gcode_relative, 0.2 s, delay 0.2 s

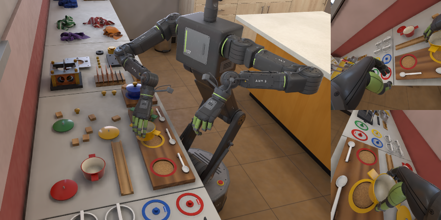R 458 72 108, -1 0 -100, 81 58 -1, 91, tips 14 -7 124, 22 100 126, 4 99 126, -13 96 122, -27 94 107. L 385 337 229, 0 0 -100, -100 0 0, 23, tips 15 -28 124, 24 -66 126, 6 -65 125, -10 -40 66, -21 -39 59. Base. Camera 1114 915 936, -56 -61 -56, -76 65 4

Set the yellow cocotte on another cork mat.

T1 G91 G1 X-8.6 Y3.0 Z-7.3 A-0.7 B-0.5 C0.8 S76.5
